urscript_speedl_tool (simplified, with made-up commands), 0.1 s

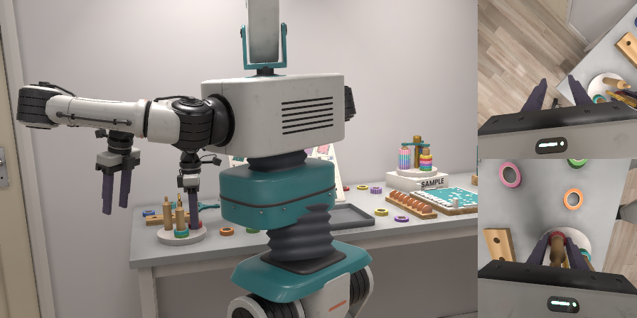R -166 473 1435, 0 100 0, 6 0 -100, 45. L -371 361 1282, -20 97 10, 46 0 89, 56. Base. Camera 509, -1 19 98, 100 5 0

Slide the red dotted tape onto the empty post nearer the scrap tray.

right: speedl(in_tool([0.000, 0.000, 0.000, -0.03, -0.01, -0.01]), a=5)
right: rq_move(144)
left: speedl(in_tool([0.000, 0.000, 0.000, 0.00, 0.00, 0.00]), a=5)
left: rq_move(144)
set_base([0.000, 0.000, 0.00])
